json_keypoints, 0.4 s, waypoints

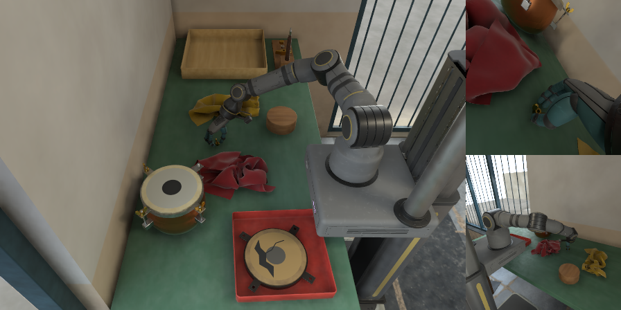R 467 -273 17, 0 0 -100, 90 44 0, 22, tips 13 22 104, 18 57 105, 3 57 105. Base. Camera 392 672 945, 1 -69 -73, -100 -1 0
{"arm": {"points": [467.8, -273.1, 137.3, 448.8, -281.9, 17.3, 486.1, -263.4, 17.3], "thumb": [12.9, 22.5, 104.4], "index": [18.1, 56.8, 105.1], "middle": [3.4, 56.6, 104.8]}, "base": [0.0, 0.0, 0.000]}

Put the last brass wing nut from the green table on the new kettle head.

{"arm": {"points": [467.3, -272.7, 132.3, 449.1, -281.7, 12.3, 485.3, -263.7, 12.3], "thumb": [12.9, 24.8, 104.4], "index": [18.1, 54.8, 105.0], "middle": [3.5, 54.6, 104.8]}, "base": [-0.1, -0.3, 0.000]}
